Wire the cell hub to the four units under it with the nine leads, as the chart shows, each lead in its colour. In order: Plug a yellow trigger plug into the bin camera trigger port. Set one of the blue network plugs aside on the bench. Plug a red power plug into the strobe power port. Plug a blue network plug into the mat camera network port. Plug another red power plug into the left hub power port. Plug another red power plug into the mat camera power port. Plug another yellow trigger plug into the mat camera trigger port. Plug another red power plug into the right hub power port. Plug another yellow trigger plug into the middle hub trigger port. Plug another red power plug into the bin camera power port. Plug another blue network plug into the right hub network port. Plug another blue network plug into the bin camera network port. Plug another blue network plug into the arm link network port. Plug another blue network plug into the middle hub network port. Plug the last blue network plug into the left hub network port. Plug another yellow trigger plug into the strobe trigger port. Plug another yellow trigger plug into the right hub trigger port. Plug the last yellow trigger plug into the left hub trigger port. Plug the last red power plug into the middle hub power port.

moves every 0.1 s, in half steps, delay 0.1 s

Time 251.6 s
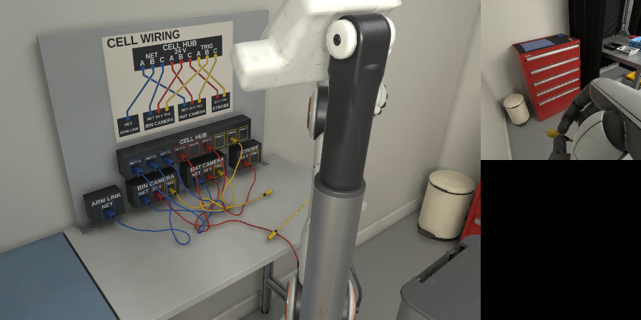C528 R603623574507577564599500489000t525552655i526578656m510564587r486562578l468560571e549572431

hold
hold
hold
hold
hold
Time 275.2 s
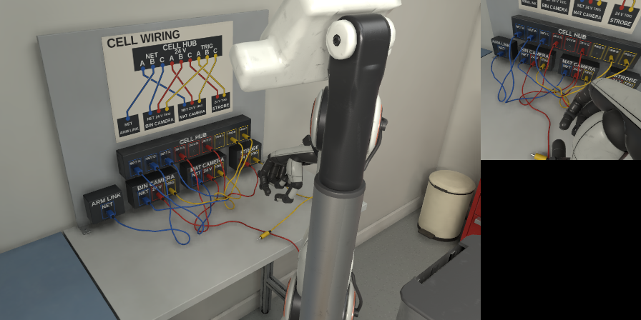C528 R528665497470591471434502575008t524545654i525588657m509562605r486557594l469555584e546563401

R497610499502470504500
R499564498501486502500
R499520498
R501498497
hold
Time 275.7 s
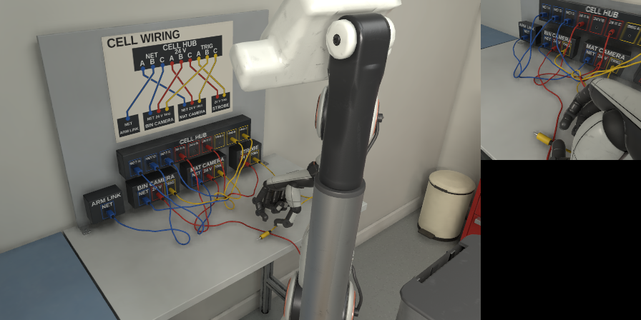C528 R527684497474590466421500561008t524545654i525588657m509562605r486557594l469555584e552568421

R497502495
R485516480500494500500
R475528470500488500500
R481532476
R491530487
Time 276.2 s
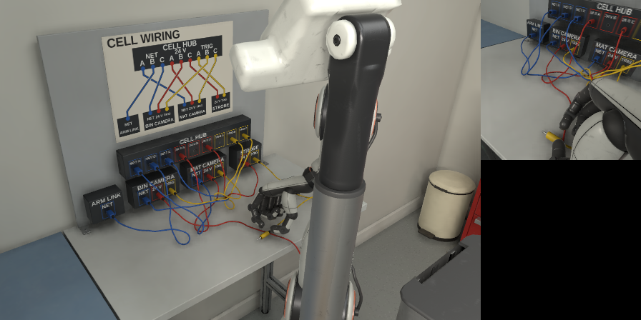C528 R524688493476590465418500557008t524545654i525588657m509562605r486557594l469555584e551568422

R497522495
R499514498
R500506500
hold
hold
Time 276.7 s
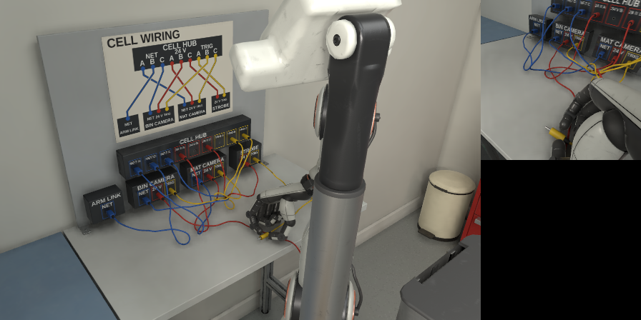C528 R523692492475590465418500558008t525545654i525588656m509562605r486557594l469555584e551569424

R501502497
hold
Rt499501501i500498501
Rt499504501i500496501
hold
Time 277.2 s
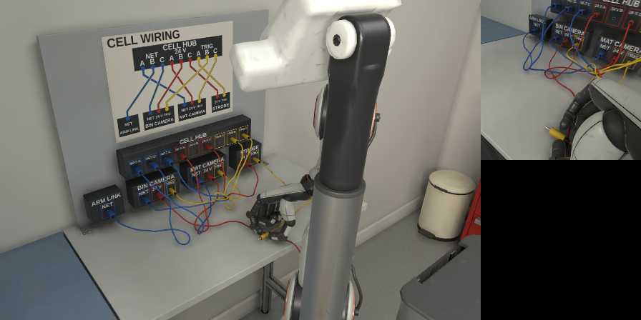C528 R524692492475591465418500558006t525547655i525586657m509562605r486557594l469555584e551569424

Rt500504500i501495500
Rt500503500i501495500
Ri501495500
Rt500499500i500499500
Rt500503498i500496498m500500498r500501498l501501499
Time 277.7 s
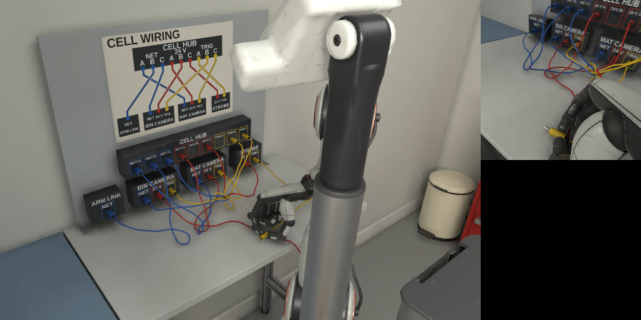C528 R524692492475591465418500558000t525550655i526581657m509562605r486557594l469555584e551569424

Rt500507497i501492496m500499495r500500496l501501496
R499502498t500509497i501491496r500500496
Rm500500495r500500496l501501496
R499494498m500500495r500500496l501501497
R500486500t501508497r500500496l501501497
